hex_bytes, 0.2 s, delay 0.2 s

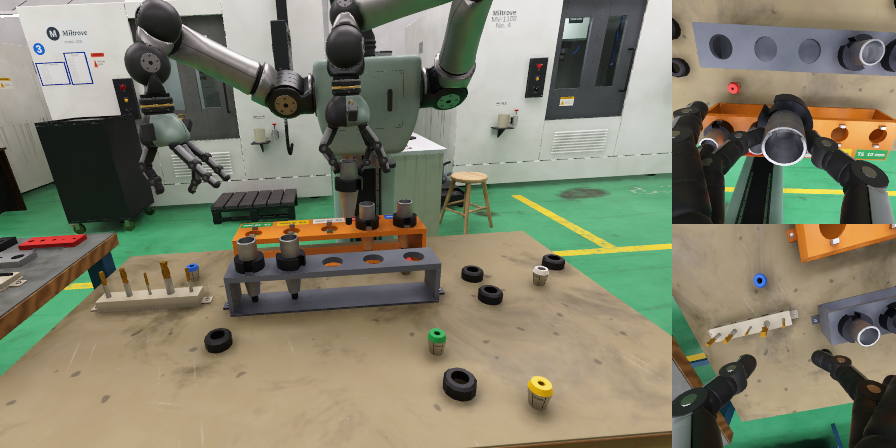R -345 182 727, 1 100 -1, 99 -1 -11, 54, tips 0 -37 144, 23 102 129, 0 35 146, -23 101 131. L 20 167 777, -1 100 -1, -100 -1 -2, 32, tips 0 26 144, 23 -78 145, 0 -24 146, -23 -78 144. Base. Camera 450, -2 36 93, 100 5 0

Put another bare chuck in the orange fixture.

80080080080080080091A8008008008008008008008008008008008006B09018247F57FFA59DC9800800800800800800800800800800800800800800800
